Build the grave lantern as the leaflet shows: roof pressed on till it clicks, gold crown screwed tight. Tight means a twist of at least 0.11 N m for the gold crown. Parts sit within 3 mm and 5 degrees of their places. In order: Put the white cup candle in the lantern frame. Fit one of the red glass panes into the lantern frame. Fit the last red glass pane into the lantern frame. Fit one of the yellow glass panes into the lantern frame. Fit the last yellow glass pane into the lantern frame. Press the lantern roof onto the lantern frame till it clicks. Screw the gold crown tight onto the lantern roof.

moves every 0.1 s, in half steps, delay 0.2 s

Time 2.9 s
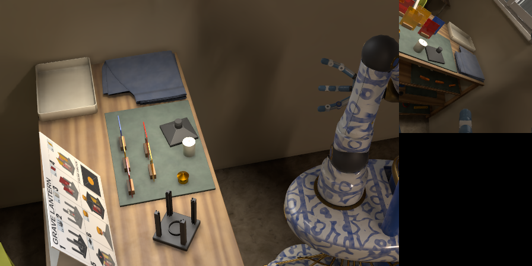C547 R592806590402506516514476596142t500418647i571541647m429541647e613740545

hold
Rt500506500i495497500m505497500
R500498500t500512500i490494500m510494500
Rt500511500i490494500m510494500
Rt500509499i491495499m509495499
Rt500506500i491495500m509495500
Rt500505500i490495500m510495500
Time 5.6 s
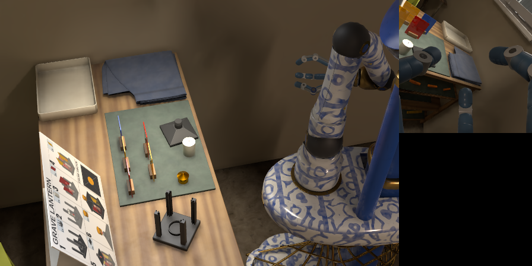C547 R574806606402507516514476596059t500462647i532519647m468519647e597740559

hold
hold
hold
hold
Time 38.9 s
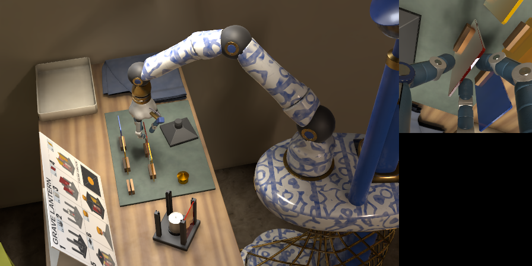C547 R451862593499600499403499477025t500479646i518510647m482511647e523760585

Rt500504501i495497500m505497500
Rt500505500i495497500m505497500
Rt500506500i495497500m505497500
Rt500506500i495497500m505497500
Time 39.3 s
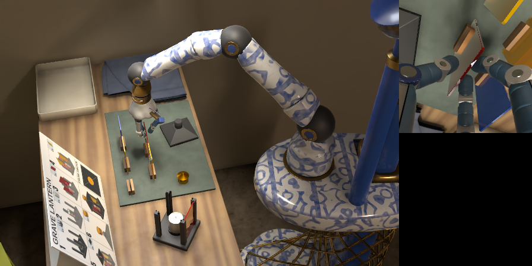C547 R451862593499600499403499477014t500483647i512507647m488507647e523760585

Rt500506500i494497500m505497500
Rt500501499i494497499m505497499
Rt500513493i484490489m516490489
Rt500525483i471482473m529483474
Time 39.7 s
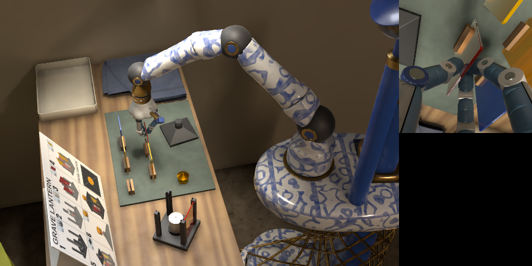C547 R451862593499600499403499477004t500489648i508505648m492505648e523760585

Rt500533474i463478458m537479459
Rt500532476i465479461m535479462
R500496500i465479461m535479462
R500476500
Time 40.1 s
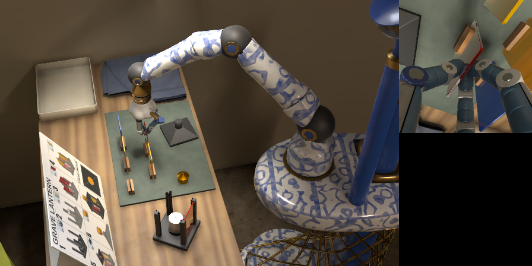C547 R451862593499600499403499477000t500491646i505503646m495503646e523760585

R502452501500502500500
R502430501500504500500
R500412500500508500500
R501400498501512498500e522472490
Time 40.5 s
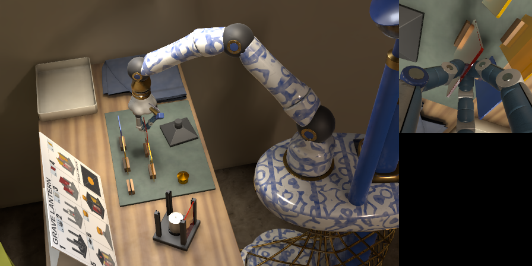C547 R451855593499600499402499478000t500491646i505503646m495503646e525758584

R502394492501518498500
R508402472501522498500
R512416444498522499500
R520446416498522499500
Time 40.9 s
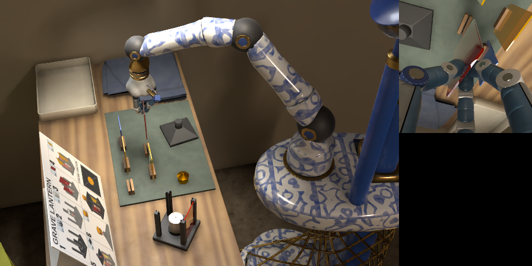C547 R451836592499600499401499487000t500491646i504503646m495503646e530752581

R525476401500520500500
R526492392500518500500
R524498391499518497500
R526500392499518497500
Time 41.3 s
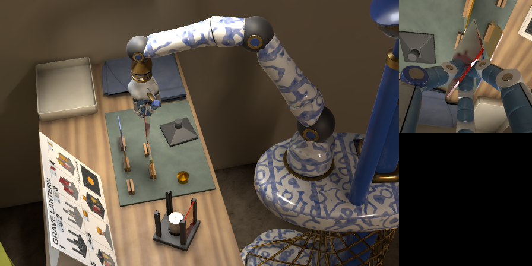C547 R456824573499600500400499504000t500491646i504503646m495503646e536744572

R526500392498518499500
R526498392497518501500
R524500391498518499500
R524500391500518500500
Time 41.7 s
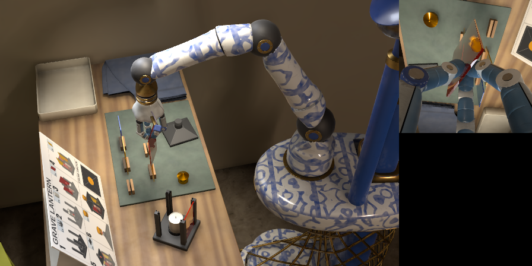C547 R461824549500600500402500518000t500491646i504503646m495503646e540740563

R525500393500516500500
R524500402498516499500
R519502414498514499500
R513510440497510501500
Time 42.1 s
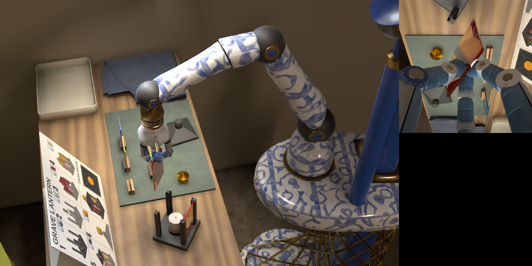C547 R467824526501600500405501530000t500491646i504503646m495503646e541739554

R507518469
R503514490
R501506498500500500500
hold
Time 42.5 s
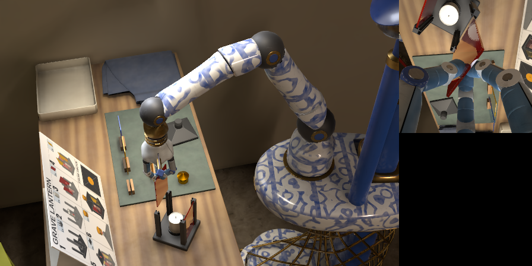C547 R470826515501600499407501537000t500491646i504503646m495503646e540739549

hold
hold
R500498500
hold
R500496500
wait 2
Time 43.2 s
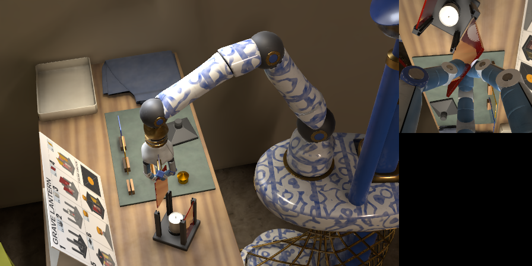C547 R470827515501600500407501537000t500491646i504503646m495503646e540739549

hold
R500502500
R499506502
R497510501500498500500
R497512501e491506506
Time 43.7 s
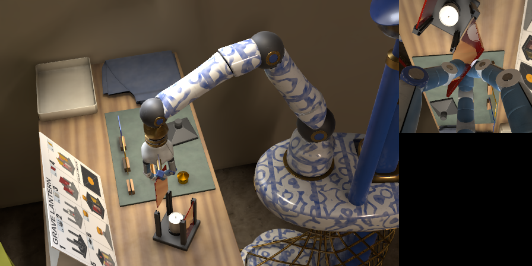C547 R470826515501600500407501537000t500491646i504503646m495503646e540739549

R498510499
R500508500502500501500
R500508500
R500510500500500500500
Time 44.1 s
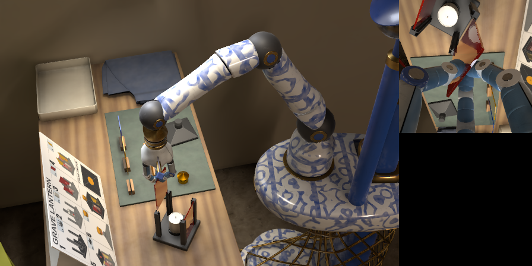C547 R469829515501600500407501536000t500491646i504503646m495503646e539740550

R500510500
R500510500
R500506500
hold
